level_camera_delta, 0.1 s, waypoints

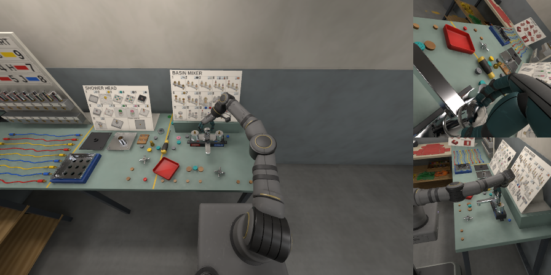R 3 603 565, 0 100 0, -98 0 -18, 43, tips 12 12 104, 20 66 105, 5 67 106. Base. Head 0 50. Camera 1527, 0 77 64, 100 0 0

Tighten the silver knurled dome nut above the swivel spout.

R499501499500501500501t500500500i500500500m500500500 B500499500 E499501
